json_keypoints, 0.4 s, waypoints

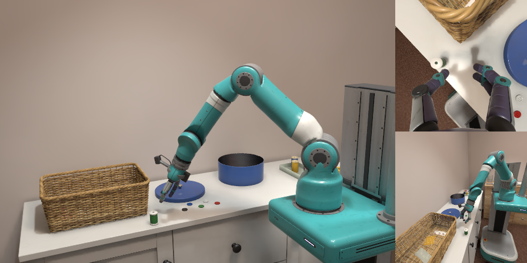R 435 -319 81, 34 -29 -89, -65 -76 0, 41, tips 0 -28 122, 10 27 123, -10 27 123. Camera 770 859 593, -35 -91 -23, -93 37 -3
{"arm": {"points": [393.8, -284.4, 188.0, 454.6, -296.1, 80.8, 415.2, -342.5, 80.8], "thumb": [0.0, -28.2, 122.2], "index": [9.7, 27.0, 122.8], "middle": [-9.7, 27.0, 122.8]}}

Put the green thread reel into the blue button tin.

{"arm": {"points": [434.7, -252.9, 158.0, 498.1, -258.8, 51.8, 463.6, -309.6, 51.8], "thumb": [0.0, -28.5, 122.2], "index": [9.7, 27.6, 122.9], "middle": [-9.7, 27.6, 122.9]}}
